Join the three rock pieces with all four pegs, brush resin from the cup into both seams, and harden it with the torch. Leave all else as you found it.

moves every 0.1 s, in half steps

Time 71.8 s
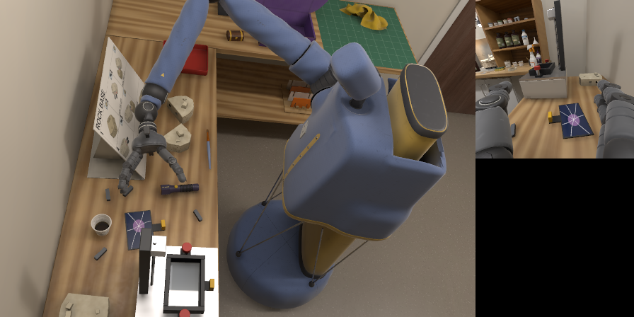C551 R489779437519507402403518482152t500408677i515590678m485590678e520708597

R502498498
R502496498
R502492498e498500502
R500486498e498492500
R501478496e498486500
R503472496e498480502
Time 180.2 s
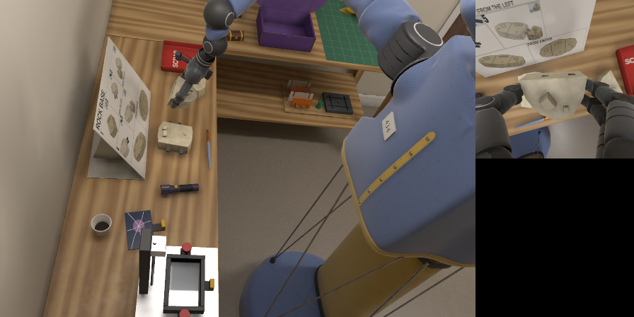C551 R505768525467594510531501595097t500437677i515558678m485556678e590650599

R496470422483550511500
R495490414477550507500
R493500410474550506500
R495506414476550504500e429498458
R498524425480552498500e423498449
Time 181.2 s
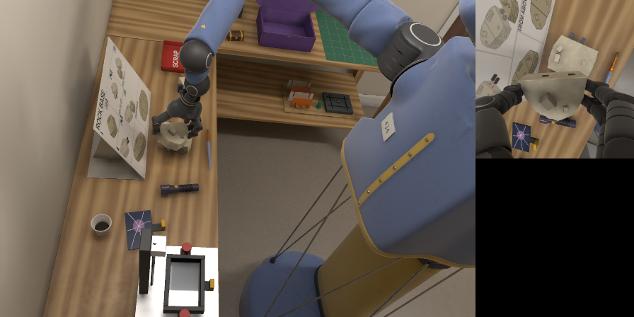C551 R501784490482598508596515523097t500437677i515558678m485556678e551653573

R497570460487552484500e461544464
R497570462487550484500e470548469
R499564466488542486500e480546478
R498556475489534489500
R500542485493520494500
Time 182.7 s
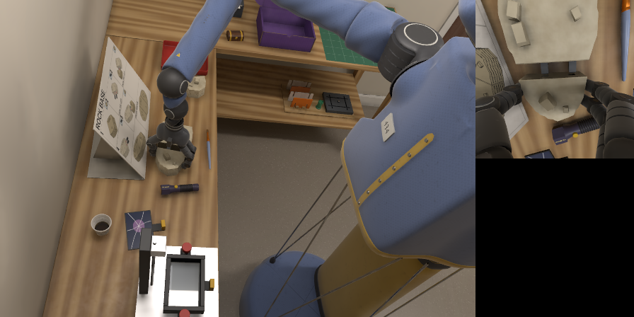C551 R501809483500600500598500479097t500437677i515558678m485555678e544668565

R503498512
R502498510
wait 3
Rt500509500i500493500m500493500
Rt500501500i500499500m500499500
Rt500499500i500501500m500502500
Rt500498500i500503500m500503500
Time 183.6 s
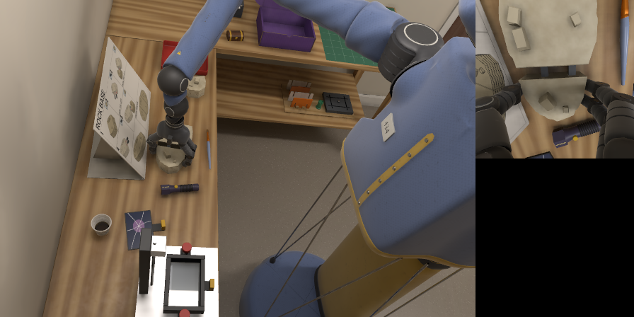C551 R501809485500600500598500479102t500434676i515560678m485557678e545668566

Rt500497500i500504500m500504500
R502498499t500493500i500508500m500510500
Rt500491500i500511500m500513500
Rt500495500i500508500
hold
Rt500501500
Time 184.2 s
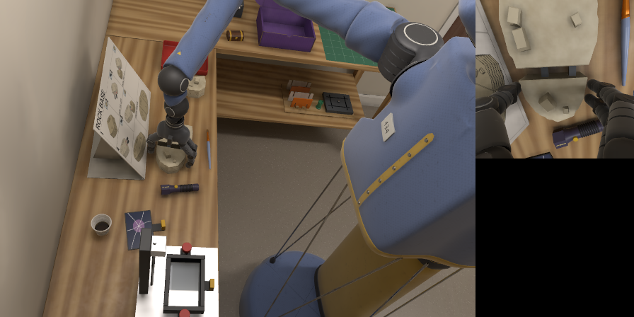C551 R501809485500600500598500479121t500427677i515570678m485571678e545668566

hold
hold
R504484498
R504462498
R501450497503510501500t500492500i500508500m500508500e502474506
R503452497504528500500t500490500i500510500m500510500e498476501
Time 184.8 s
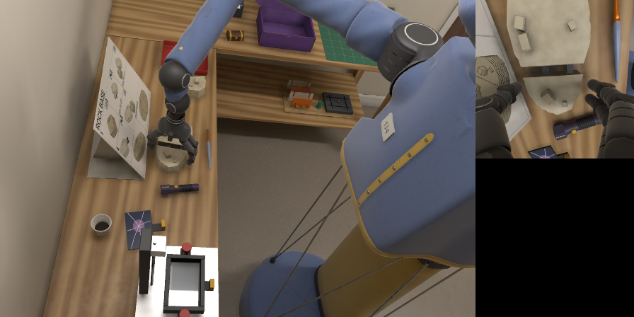C551 R501803485499600501597501476124t500426677i515572678m485572678e546665567

R503466497504542500500t500492500m500508500e496492495
R503482497507550501500e493504492
R503492497507554501500e488506487
R503494497507556501500e488506487
R503494497508556503500
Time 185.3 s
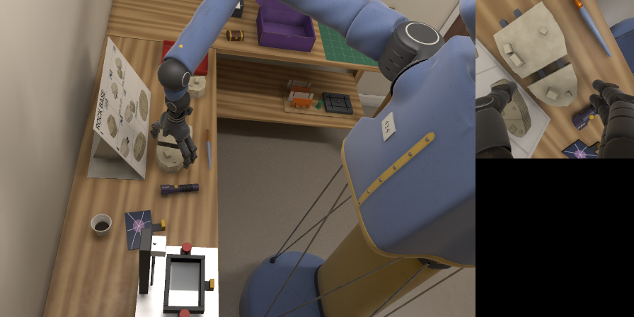C551 R501798485500600506576504435140t500418677i515580678m485580678e544664565

R503496497508556503500
R503496497509556505500
R503494497507556506500e487504484
R503494497507556506500e481484480
R503494497507556508500e476476473
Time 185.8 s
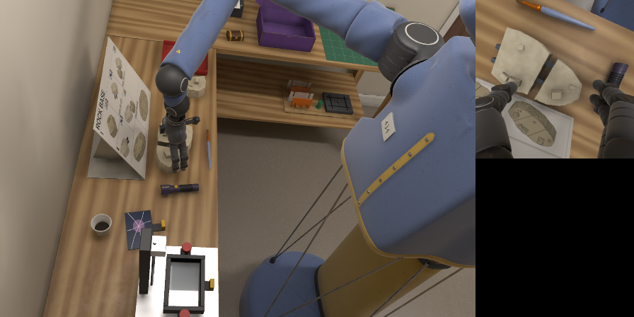C551 R502798485501599513532512406140t500418677i515580678m485580678e540664561

R503494497507554508500
R504496498507550508500e486500482
R506510498507540506500e482494477
R503530497503524503500e481498475
R502540499499510503500t500504501i500498501m500497501e494512492
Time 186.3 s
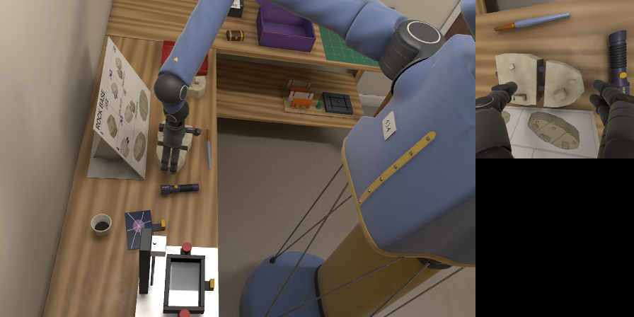C551 R502800485502598518492518402140t500418677i515580678m485580678e535661554

R502536504494502502500t500513502i500491502m500491502e508518510
R503522507494500500500t500505500i500495500m500495500e513514516
R503508507498500501500m500497499e509508511
R505508507t500501500i500499499m500498499e507510508
R503508507t500502500i500497500m500496500e511512511
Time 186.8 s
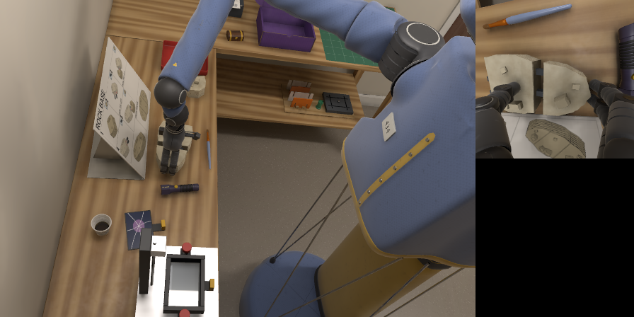C551 R502806486501598517490517402128t500423677i515574678m485574678e535663554

R504508509497500499500t500509500i500496500m500495500
R504508509497500499500t500504500i500496500m500495500
R504510509500500500500t500511501i500501500m500501500
R504510509503500501500t500508502i500494501m500493501
R505512507503498501500t500517503i500487502m500486502
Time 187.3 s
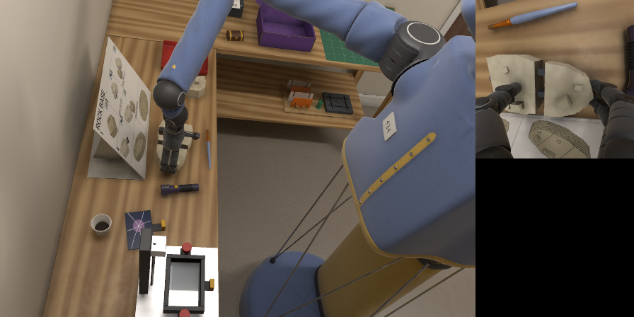C551 R502807488502598521490521403125t500427676i515574678m485574678e534664553

R504516505500498500500t500528502i500476502m500475502
R504516505m500477502
Rt500533500i500477501m500477501
R504516500494500500500t500533500i500483500m500482500
Rt500539497i500478498m500478498
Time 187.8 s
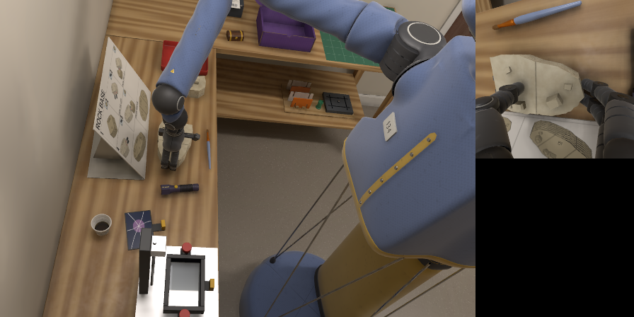C551 R502807489502597525490525404103t500432677i515558680m485557679e532664550

Rt500540496i500477497m500477497
Rt500541496i500476497m500475497
Rt500540495i500474496m500474496
Rt500535496i500477497m500476497
Rt500502501i500501499m500502499
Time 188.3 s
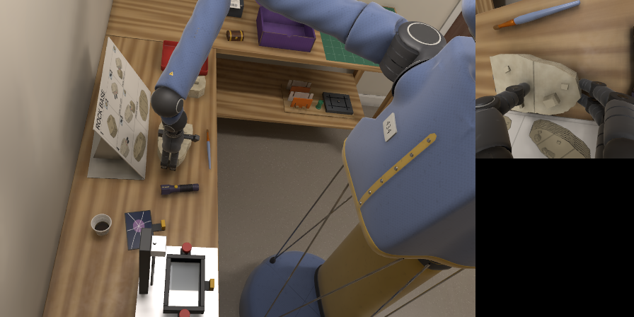C551 R502807488502596527490527404086t500444675i515553678m485552678e531664549

Ri500503499m500505499
hold
Ri500502500m500503500
Rt500501502i500501500m500500501
hold
Ri500499500m500499500
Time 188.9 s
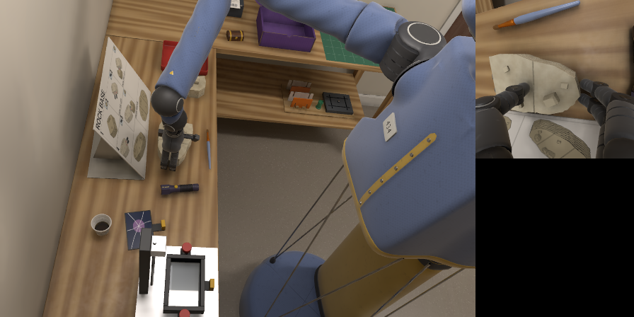C551 R502807488502596526490526404092t500442676i515556678m485556678e531664549

R507520506t500504501i500497500m500498500
R507524506t500515500i500489500m500490500
R507526506t500528497i500481499m500481499
Rt500535495i500476497m500476497
Rt500503501i500500501m500501500
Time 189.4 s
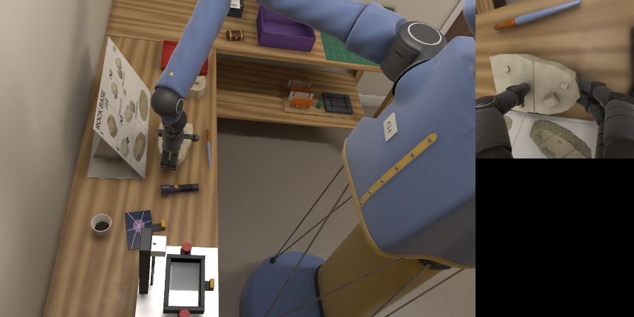C551 R502807489502596527490527404086t500443676i515552678m485551678e531664549

Rt500504501i500501500
Rm500502500
Rt500506502
Rt500507502i500499500
hold
Rt500508502
R507512501t500498503i500509501m500509500
R507490497t500488502i500520500m500517500
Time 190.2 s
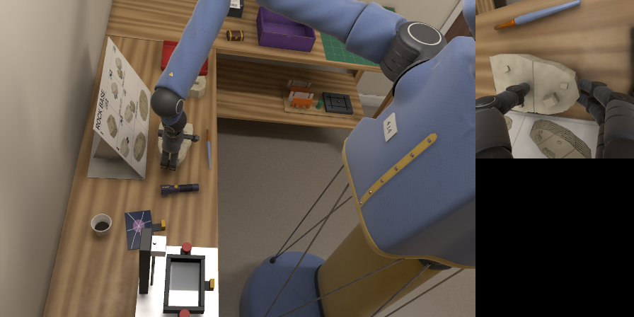C551 R502807488502596527490527404090t500442677i515555678m485555678e531664548

R513472510486492503500t500495502i500510500m500508500
R525462540490476508500t500486500i500510499m500510499e560472583
R538464560495462513500t500484499i500511500m500513500e577472598
R547476572497454519500t500486498i500511500m500512500e597480609
R545484572499452518500m500510500
